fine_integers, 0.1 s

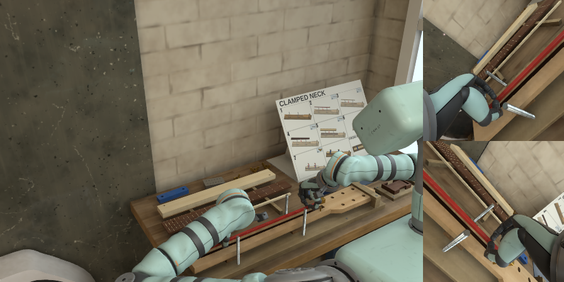R 480 -157 69, 0 -1 -100, 100 1 0, 0, tips 14 30 91, 16 45 92, 5 37 53. L 479 143 68, 0 0 -100, -100 -1 0, 0, tips 15 -30 90, 16 -45 92, 5 -38 52. Base. Camera -228 528 775, 79 -42 -45, -48 -88 -4
48013,-15679,6886,22105,22259,-47,0,1447,2985,9063,1569,4491,9197,536,3744,5319,47908,14265,6804,22296,-22119,11,0,1453,-3014,9001,1605,-4535,9151,547,-3769,5249,0,0,0

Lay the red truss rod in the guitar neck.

47943,-15670,5918,22102,22273,-57,3,1551,3406,8860,1654,4063,8953,536,3752,5318,47840,14284,5838,22282,-22124,4,36,1535,-3331,8839,1596,-4155,8942,547,-3771,5241,-2,-4,1
